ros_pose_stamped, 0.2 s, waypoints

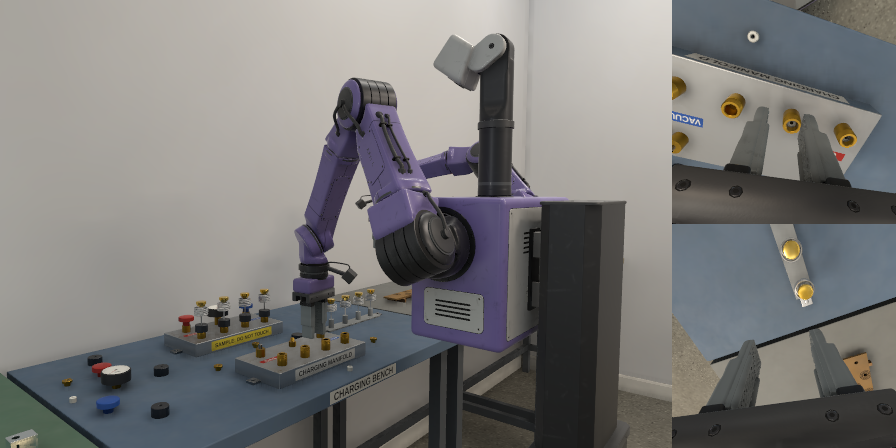R 577 -385 238, 0 0 -100, 98 -18 0, 50. L 420 105 94, 1 -1 -100, -10 99 -1, 31. Base. Camera -340 908 405, 65 -75 -6, -76 -65 0
right_pose: {position: {x: 0.5775, y: -0.3848, z: 0.2376}, orientation: {x: -0.768, y: -0.640, z: 0.000, w: 0.002}}
right_gripper: {position: 0.0495}
left_pose: {position: {x: 0.4199, y: 0.1051, z: 0.0940}, orientation: {x: -0.053, y: 0.999, z: -0.003, w: 0.004}}
left_gripper: {position: 0.0311}
base: {forward: 0.0000, left: 0.0000, turn_left: 0.000}

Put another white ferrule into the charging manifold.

right_pose: {position: {x: 0.5772, y: -0.3850, z: 0.2377}, orientation: {x: -0.768, y: -0.640, z: -0.001, w: 0.002}}
left_pose: {position: {x: 0.3766, y: 0.0635, z: 0.0839}, orientation: {x: -0.052, y: 0.999, z: -0.003, w: 0.003}}
